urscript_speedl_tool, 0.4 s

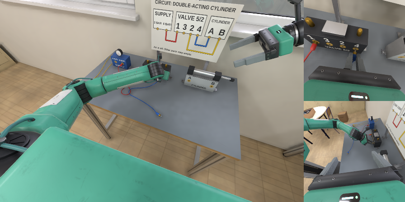R 294 227 388, -80 56 22, 29 4 96, 110. L 69 516 614, 26 71 66, 93 0 -37, 12. Base. Camera 570, 0 79 62, 100 0 0

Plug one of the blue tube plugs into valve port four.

speedl(in_tool([0.001, -0.001, 0.000, 0.00, 0.00, 0.00]), a=5) # right
rq_move(0) # right
speedl(in_tool([0.026, 0.000, 0.025, 0.00, 0.00, 0.00]), a=5) # left
rq_move(255) # left
set_base([0.000, 0.000, 0.000])
